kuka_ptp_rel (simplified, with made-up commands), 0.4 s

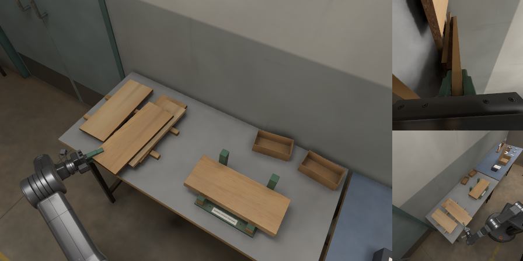R joints -69 80 42 93 -95 33, 489 519 62, 90 -44 0, 0 0 100, 16. Torso joints 471. Base. Camera 124 -196 1148, 51 31 -80, 52 -86 0

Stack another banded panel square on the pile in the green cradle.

PTP_REL {A1 0.35, A2 -5.07, A3 5.78, A4 -0.53, A5 1.78, A6 0.88}
GRIP(0.0)
